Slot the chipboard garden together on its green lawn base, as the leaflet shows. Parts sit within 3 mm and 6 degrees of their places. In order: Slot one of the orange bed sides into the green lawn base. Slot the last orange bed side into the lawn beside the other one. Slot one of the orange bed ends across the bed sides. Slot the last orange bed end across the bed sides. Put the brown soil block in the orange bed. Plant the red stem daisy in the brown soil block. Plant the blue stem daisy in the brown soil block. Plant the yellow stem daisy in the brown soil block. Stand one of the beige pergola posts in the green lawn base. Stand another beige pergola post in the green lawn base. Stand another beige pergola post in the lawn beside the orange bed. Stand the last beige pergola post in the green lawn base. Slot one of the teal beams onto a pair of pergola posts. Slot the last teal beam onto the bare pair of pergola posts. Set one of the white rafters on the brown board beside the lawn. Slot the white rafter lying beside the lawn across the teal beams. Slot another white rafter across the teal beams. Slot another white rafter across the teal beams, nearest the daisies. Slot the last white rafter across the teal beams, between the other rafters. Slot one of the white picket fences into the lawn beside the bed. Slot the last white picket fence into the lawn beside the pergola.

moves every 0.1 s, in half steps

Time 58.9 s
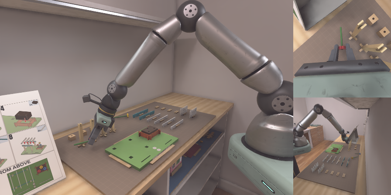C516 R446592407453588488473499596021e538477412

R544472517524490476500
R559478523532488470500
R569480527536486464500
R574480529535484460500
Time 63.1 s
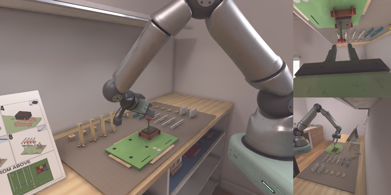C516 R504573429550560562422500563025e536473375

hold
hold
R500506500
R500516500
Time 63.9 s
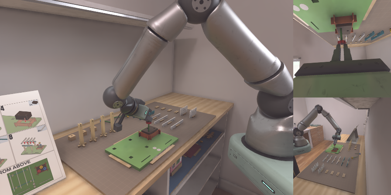C516 R504579429550560562422500563009e533476374

R500518500
hold
hold
hold
R500488500
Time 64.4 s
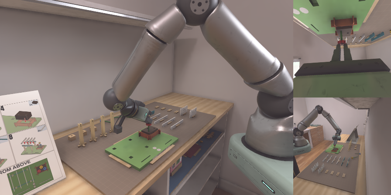C516 R504580429550560562422500563009e532477374

R497474502500502503500
R481464518501508517500
R460462534501514530521
R446470545503518539500
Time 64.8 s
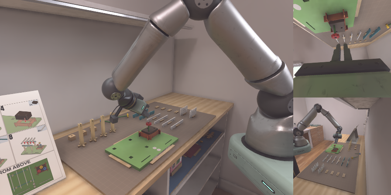C516 R500573433546566560426491567019e535473377

R437482550502522544500
R434492552499526547500
R434498552497528545500
R433502550497528545500
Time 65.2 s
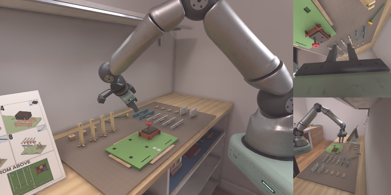C516 R486571444532579552448469580030e535473384

R433506550495528545500
R434508552493530543500
R434510552492532542500
R433512550489532541500
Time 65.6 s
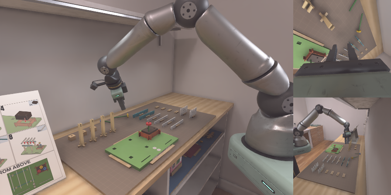C516 R471572455516589542480461590030e532477393

R433514550488532540500
R432518549485532540500
R432520549485534540500
R433524550484534538500
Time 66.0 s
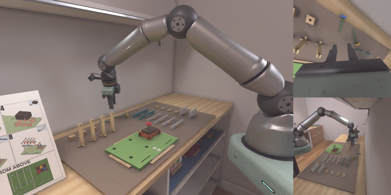C516 R456576467497595532515469594030e528485404

R433530548480534536500
R436538548479534535500
R439544545479532532500
R450550534483524524500
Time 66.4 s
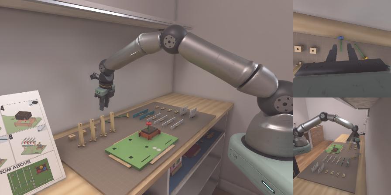C516 R442583477480596520544491589030e525498418

R466552524488516517500
R481544512493508511500
R492530503
R499514498
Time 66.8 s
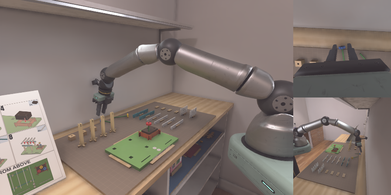C516 R437592481473595516551500586030e523507423

R500504500500500500500
R500500500
hold
R502502499
R499508498501500502500
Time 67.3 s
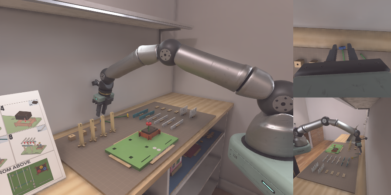C516 R437593481473595516552500586030e523507423

R499518498502500503500
R499532498
R500540500
R500534500
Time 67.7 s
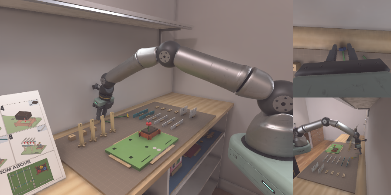C516 R436599480472595517552500586030e522510423

R500520500
R500510500
R500506500
hold
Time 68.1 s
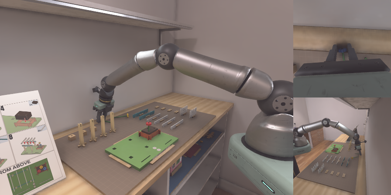C516 R436602480472595517552500586030e522511424

R500500500500500500492
hold
hold
hold
hold
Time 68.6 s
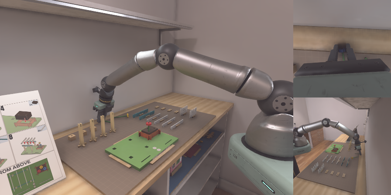C516 R436602480472595517552500586023e522511424

hold
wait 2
R500486500
R500468500
R500452500
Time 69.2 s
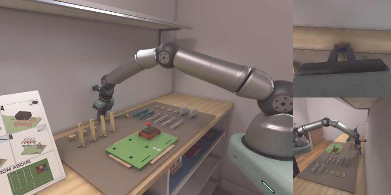C516 R436599480472594517552500586022e522509423

R504446499500498500500
R519454495500490503500
R540472489498480504500
R563486483499466506500
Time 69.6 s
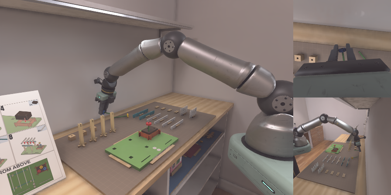C516 R441590479469594514545501589022e528499424

R582494478501454507500
R591500474500450510500
R589504473501452512500
R575506476503458510500
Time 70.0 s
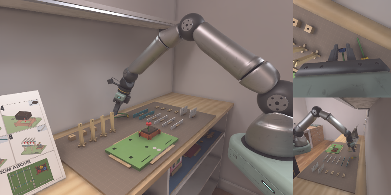C516 R460590474459591503511501599022e546483433

R559510481503468508500
R533528490501482504500
R512542496
R500540500
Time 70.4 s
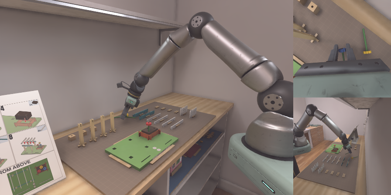C516 R468595471455589498495500600022e554483440

R500528500
R501518502500500500500
R500510500
R500504500
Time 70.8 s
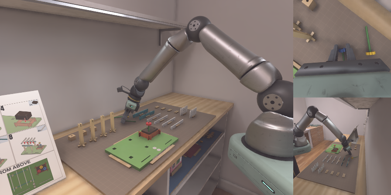C516 R468599471455589498495500600022e553485442

hold
hold
hold
R500500500500500500508
hold
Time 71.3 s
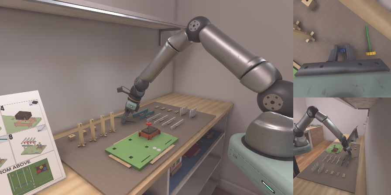C516 R468600471455590498495500600029e553486442

hold
hold
R500492500
R500476500
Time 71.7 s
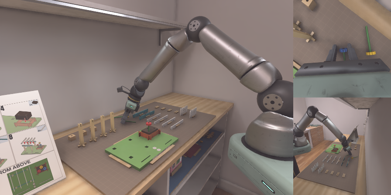C516 R468599471455590498495500600030e553485442

R500466500500500497500
R500464500501500494500
R500474500502498483500
R503488500502498468500
